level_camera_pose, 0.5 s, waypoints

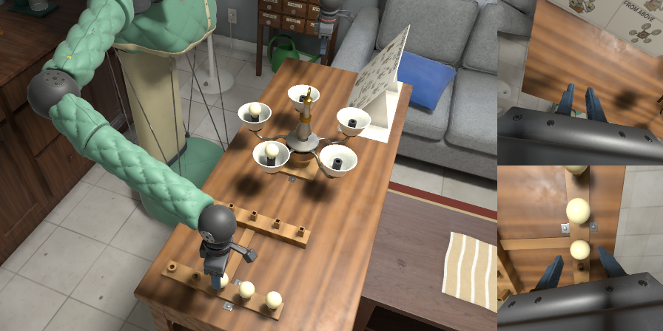R -61 1004 591, 0 100 0, -20 0 -98, 66. L 304 909 1529, 0 100 0, -20 0 -98, 23. Camera 1101, 1 72 70, 100 -1 0
R485751398500600500480500402066 L576727632500600500480500402023

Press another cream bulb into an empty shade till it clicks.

R485761398500600500480500402066
